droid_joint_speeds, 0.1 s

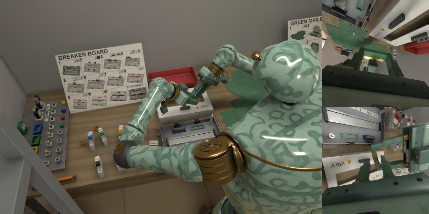R joints 61 22 -48 105 -132 98 35, 474 17 966, 0 68 -74, 0 74 68, 28. L joints 66 40 -60 108 114 -74 -14, 475 42 952, 0 -74 -67, 100 0 0, 55. Torso joints 282. Base. Camera -158 508 1761, 60 -30 -74, -49 -87 -5

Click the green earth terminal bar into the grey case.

[-0.04, -0.05, -0.05, -0.05, -0.04, -0.07, 0.00, 0.74, 0.00, 0.00, 0.00, 0.00, 0.00, 0.00, 0.00, 0.60, 0.000, 0.000, 0.000, 0.00]
